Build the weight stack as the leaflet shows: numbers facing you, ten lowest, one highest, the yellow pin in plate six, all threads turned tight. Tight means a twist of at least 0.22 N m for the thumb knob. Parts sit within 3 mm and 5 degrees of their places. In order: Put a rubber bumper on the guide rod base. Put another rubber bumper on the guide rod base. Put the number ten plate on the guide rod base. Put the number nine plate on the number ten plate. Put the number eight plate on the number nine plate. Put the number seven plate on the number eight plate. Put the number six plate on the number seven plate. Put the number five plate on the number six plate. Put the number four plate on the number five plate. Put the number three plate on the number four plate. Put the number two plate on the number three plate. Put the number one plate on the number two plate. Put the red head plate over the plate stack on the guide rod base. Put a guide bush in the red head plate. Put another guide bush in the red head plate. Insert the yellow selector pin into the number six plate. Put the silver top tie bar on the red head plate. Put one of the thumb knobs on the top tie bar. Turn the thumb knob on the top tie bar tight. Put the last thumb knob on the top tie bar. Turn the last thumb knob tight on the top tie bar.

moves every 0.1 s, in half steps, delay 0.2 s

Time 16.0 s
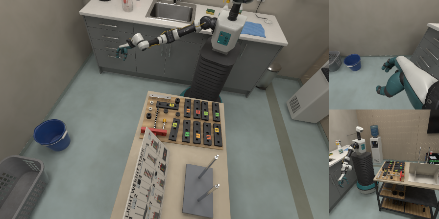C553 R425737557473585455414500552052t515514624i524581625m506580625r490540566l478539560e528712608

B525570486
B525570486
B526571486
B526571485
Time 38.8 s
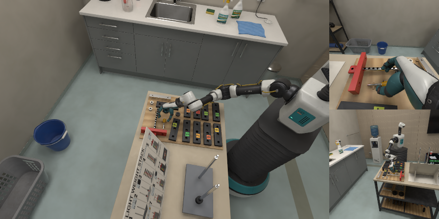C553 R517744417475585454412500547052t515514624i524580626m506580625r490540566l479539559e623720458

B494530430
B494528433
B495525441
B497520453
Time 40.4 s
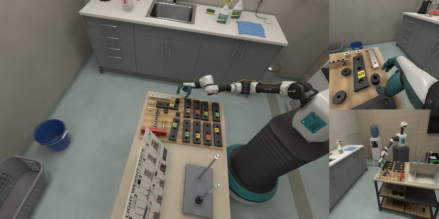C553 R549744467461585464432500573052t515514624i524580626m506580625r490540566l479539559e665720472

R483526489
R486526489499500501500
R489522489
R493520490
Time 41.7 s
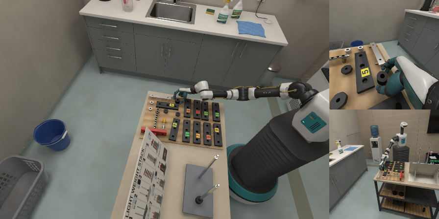C553 R543755463461585463432500573045t516517625i524577626m506577625r490540566l479539559e660726460

Rt500504500i500494500m500495500
Rt500504500i500494500m500495500
Rt500504500i500494500m500495500
Rt500500499i500499500m500495500
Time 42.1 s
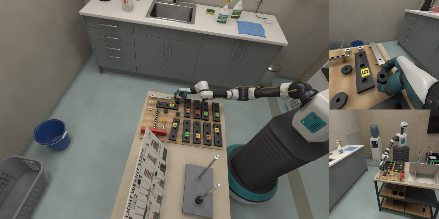C553 R543755463461585463432500573034t515522625i524570626m506571625r490540566l479539559e660726460

Rt500504499i499497499m500499500
Rt501509498i499496498m500499499r500500499l500501499
Rt501514497i499494498m500497498r500500497l501500497
Rm500496498
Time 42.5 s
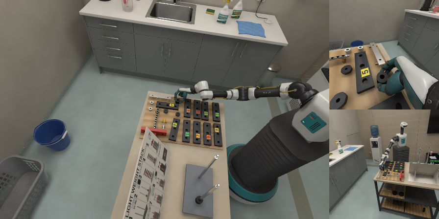C553 R543755463461585463432500573031t515522624i524567626m506567626r490540566l479539559e660726460

Rt501511498i499493499r500500497l501501497
Rr500500497l501500497
Rl500500498
Rr500500497l500500498
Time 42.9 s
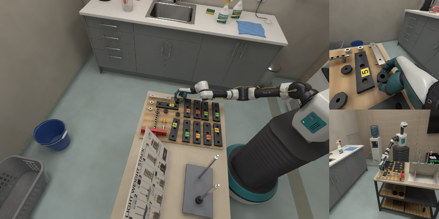C553 R543755463461585463432500573028t515524624i524567625m506568625r490540563l479539556e660726460

hold
Rr500501497l500501498
hold
R501494501
Rr499501499l500501499
hold
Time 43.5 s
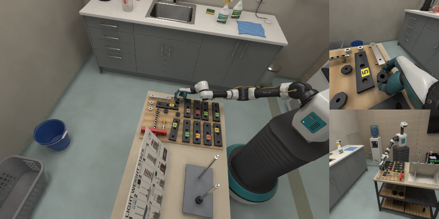C553 R543755463461585463432500573028t515524624i524567626m506568625r491541558l479540553e660726460

hold
R504478499r500501499l500501499
R504458499
R503434491500498500500
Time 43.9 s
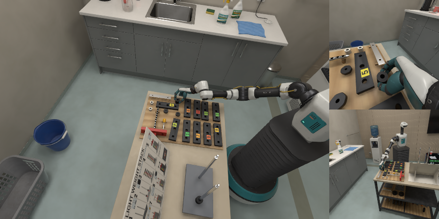C553 R542755463461585463432500573028t515524624i524567626m506568625r490542557l478541552e659726460

R504420479500494500500
R504414453500488500500
R508418429500482500500
R510428412500478500500
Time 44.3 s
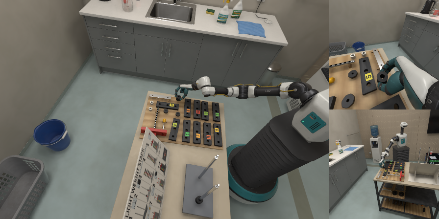C553 R543742460462585463430500571028t515524624i524567626m506568625r490543556l478542551e658723463

R513436404499476499500
R516444401497474497500
R518444398499474499500
R521448398499474499500
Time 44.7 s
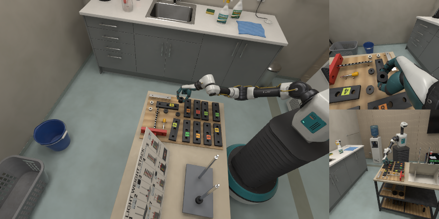C553 R544728442469585457420501560028t515524624i524567626m506568625r490543556l478542551e654722458

R523448399499472499500
R524448398499472499500
R526446402499472499500
R526442402499474501500
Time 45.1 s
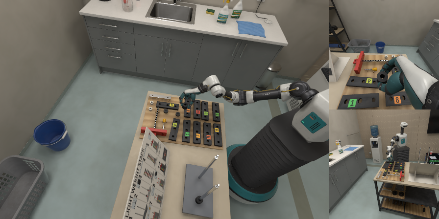C553 R549718422478585451410502543028t515524624i524567626m506568625r490543556l478542551e649723447

R524438404499474501500
R520436405501476501500
R516434406501476501500
R513436404500478503500
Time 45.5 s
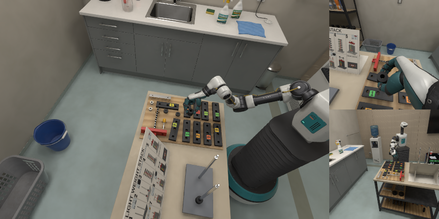C553 R554707402487584447404502526028t515524624i524567626m506568625r490543556l478542551e643722433

R511438402499478501500
R513438401499476501500
R514440402499476501500
R516442401499478501500
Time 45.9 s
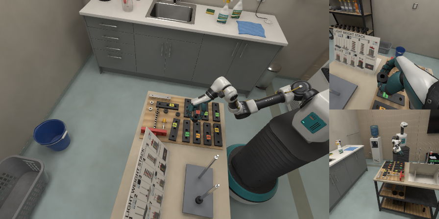C553 R556695382495584446401501510028t515524624i524567626m506568625r490543556l478542551e638715415

R517444399500478500500
R517444399500478500500
R518444398500478500500
R521444398501478501500
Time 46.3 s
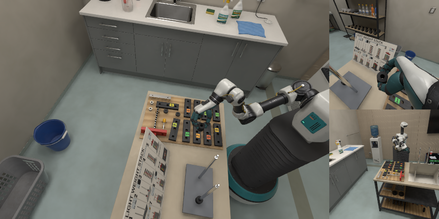C553 R559684362504584446400501494028t515524624i524567626m506568625r490543556l478542551e636704399

R523446399501478501500
R524448401500478500500
R526452405500480500500
R523456416500482503500
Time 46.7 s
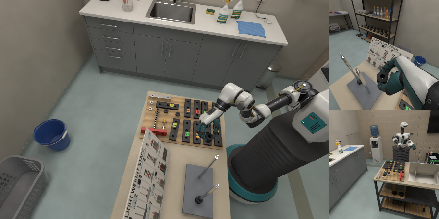C553 R563673341512584448402501478028t515524624i524567626m506568625r490543556l478542551e636691386

R520464428500484503500
R518472447499490501500
R512480464500494500500
R508490483
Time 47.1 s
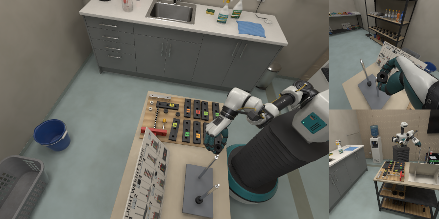C553 R567666324518585450406500466028t515524624i524567626m506568625r490543556l478542551e638679378

hold
R504498499499500501500
hold
hold
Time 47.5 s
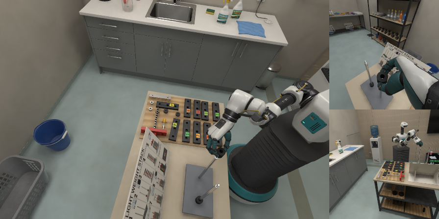C553 R568664321519585450407500464028t515524624i524567626m506568625r490543556l478542551e639675376

R503506497499500501500
R503518494497500503500
R501528496
R503528497
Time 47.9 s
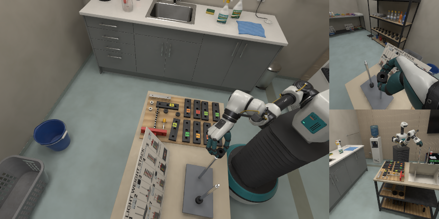C553 R568666321519584450407499464028t515524624i524567626m506568625r490543556l478542551e639676376

R504526499
R504524499
R503514500
hold
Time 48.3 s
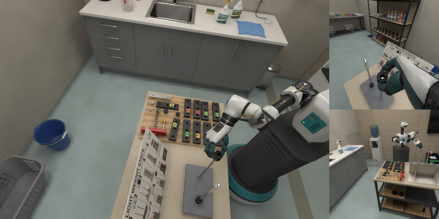C553 R567672321518584449407498464028t515524624i524567626m506568625r490543556l478542551e640682375

hold
R504496499
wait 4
R504498499
hold
hold
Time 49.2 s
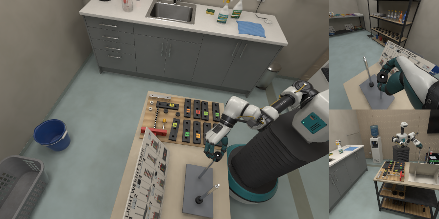C553 R567673321518584449407498464029t515524624i524567626m506568625r490543556l478542551e640684375

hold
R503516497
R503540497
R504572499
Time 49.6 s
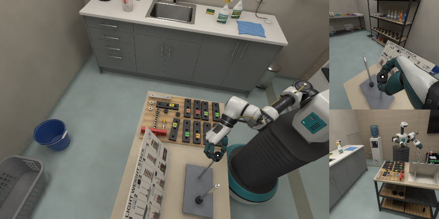C553 R568673321518584449407498464029t515524624i524567626m506568625r490543556l478542551e640684375

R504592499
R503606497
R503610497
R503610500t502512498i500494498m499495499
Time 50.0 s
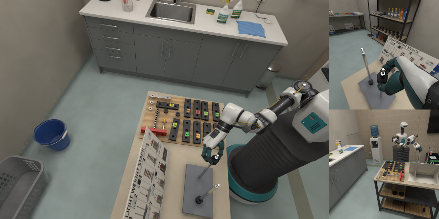C553 R567687321518584449407498464029t514524624i524567626m506568625r490543556l478542551e643694376

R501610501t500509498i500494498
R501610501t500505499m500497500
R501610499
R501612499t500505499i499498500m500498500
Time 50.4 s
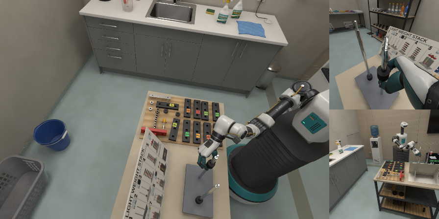C553 R568710320518584449407498464014t517533623i523560624m506563624r490543556l478542551e648708377

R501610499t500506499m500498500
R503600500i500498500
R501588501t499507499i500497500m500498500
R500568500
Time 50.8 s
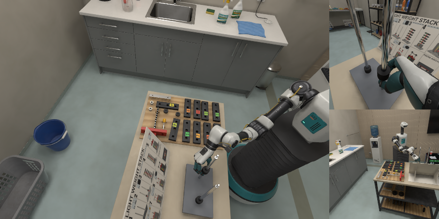C553 R568733320518584449407499464011t517533623i523558624m506561624r490543556l478542551e653718380

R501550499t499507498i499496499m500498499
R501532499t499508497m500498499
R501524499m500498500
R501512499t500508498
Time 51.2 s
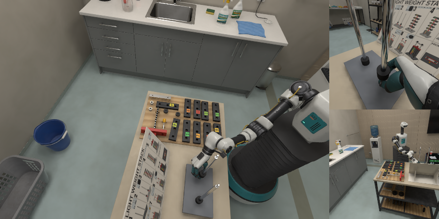C553 R568748320518584449407498464010t516534624i523557624m506559623r490543556l478542551e656722382

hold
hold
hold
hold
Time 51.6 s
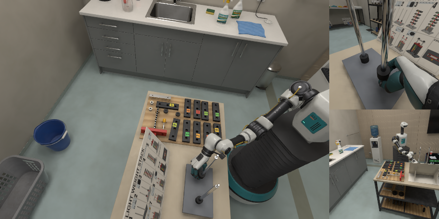C553 R568752321518584449407498464009t516534623i523557624m506557624r490543556l478542551e656722382

R501496499
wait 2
Rt499507498i500497500
Rt500503499i500499500m500500499
Rt500499500i500501500m500501500
Rt500497500i500502499m500503500
Rt500496500i500505500m500505501
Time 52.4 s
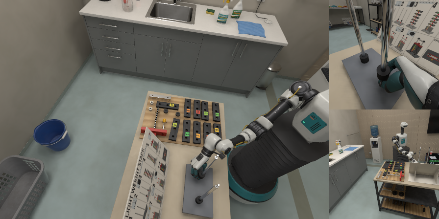C553 R568752321518584449407498464010t516533623i523558625m506557623r490543556l478542551e656722382

Rt499485500i500516500m500516501r500500503l500499503
Rt499483500i500517501m500517501r500499504
Rt499487501i500514501m500513501r500497504l501498506
Rt500495501m500506501r500498505l500499503
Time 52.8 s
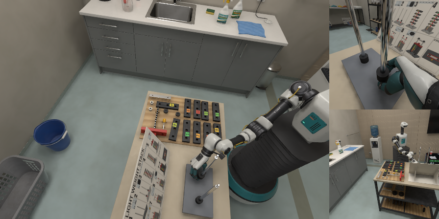C553 R567752321518584449407498464030t516523624i523568625m506568624r490542558l478541552e656722382

Rr500499505l500500503
Rt500501500l500500502
Rm500501500r500500502
R503496500r500500502
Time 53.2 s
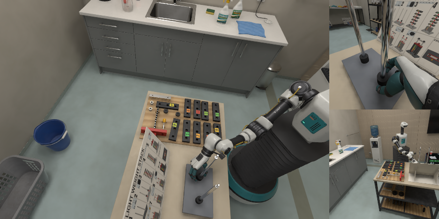C553 R567752321518584449407498464048t515514625i523578625m506578625r490540564l478540557e656722382

R502484507l501500501
R496468518
R492452543501502501500l500499501
R491446567506504500500l500499501
R497456592510506501500
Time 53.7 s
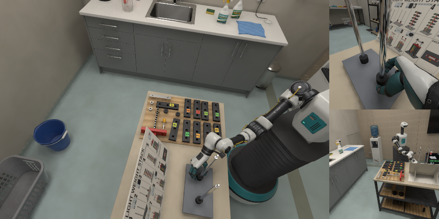C553 R567749322518584449407498464048t515515624i523578625m506578625r490540566l479540559e656722383

R501470602513508501500
R506484609516510501500
R508486612516512501500
R511490612517512503500
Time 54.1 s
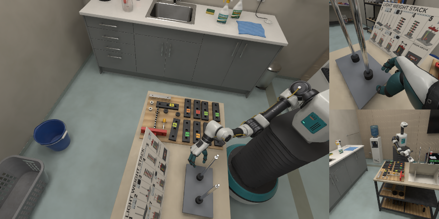C553 R566741339515587453405499468048t515515624i523578625m506578625r490540566l479539560e654726390

R513494610517512503500
R514494612518512501500
R516496610517512500500
R516494610518512501500
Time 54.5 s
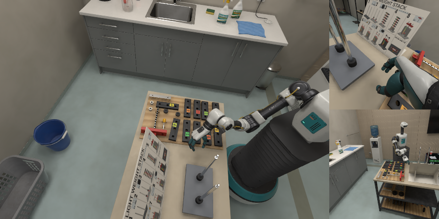C553 R567740362510592462403501477048t515515624i523578625m506578625r490540566l479539560e656732402

R516496607518512501500
R517496609518514501500
R517496609518514501500
R517496609520512503500
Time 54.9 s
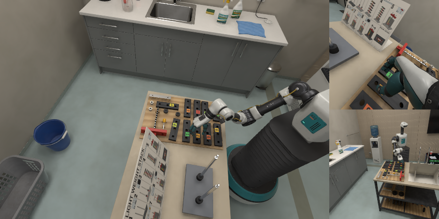C553 R570740386506596473401502486048t515515624i523578625m506578625r490540566l479539560e657736417

R517496609520512503500
R517498609520514503500
R518498607520514503500
R517502606521514501500
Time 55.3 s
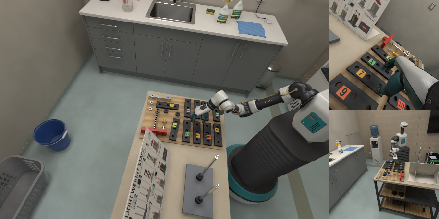C553 R573740409502599486400502496048t515515624i523578625m506578625r490540566l479539560e660737436

R517506603521514501500
R515512590518512501500
R514516575517510500500
R511520552511506500500
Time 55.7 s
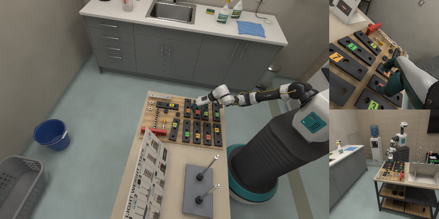C553 R576741432500600500400500506048t515515624i523578625m506578625r490540566l479539560e665733456

R507520532507504498500
R506512514
R504502504
hold
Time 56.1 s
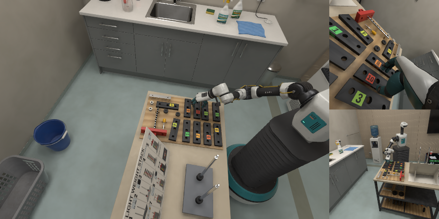C553 R578745444501600508401500511048t515515624i523578625m506578625r490540566l479539560e670729467

hold
hold
R500506503
R502516507501502501500
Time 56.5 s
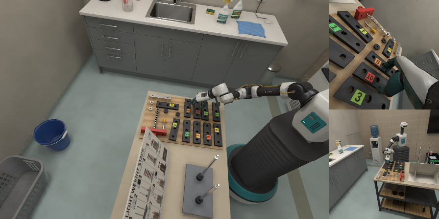C553 R578746445501600508401500511048t515515624i523578625m506578625r490540566l479539560e670729468

R503522506
R503520500
R501518499
R501516499
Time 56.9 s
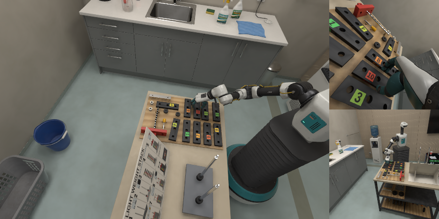C553 R578750446501600509401500512048t515515624i523578625m506578625r490540566l479539560e672729468

R501510499
R501504499
R500502500
R499504499t500494500i501506500m500506500
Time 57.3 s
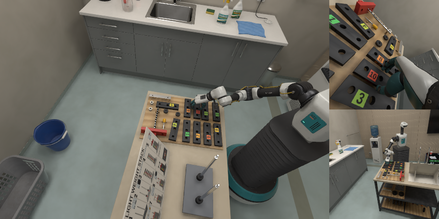C553 R578753446501600509401500512048t515515624i523578625m506578625r490540566l479539560e673731467

R499504499t500486500i501512500m500512500
R500506500t500484500i500511500
Rt501483499
Rt501484499i500507500m500506500
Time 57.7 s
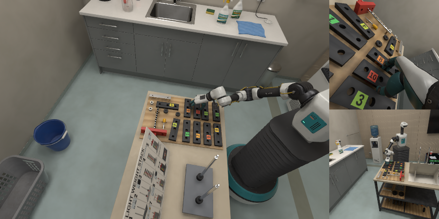C553 R577754446501600509401500512057t515512624i524584626m506585625r490540566l479539560e673732466

Rt501486498i500507499m501506500
R503506500i500508499
R507510498m501505500
R510512498i500507500m500505501
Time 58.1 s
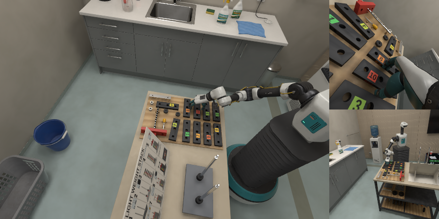C553 R577754446500600509401499512071t515503624i524588626m506589625r490540566l479539560e673732466

R510512498t499500500i500497500m500497501
Rt500504500m500495501
R504510499t500505500i500496500m500495500
Rt500506500i500495500
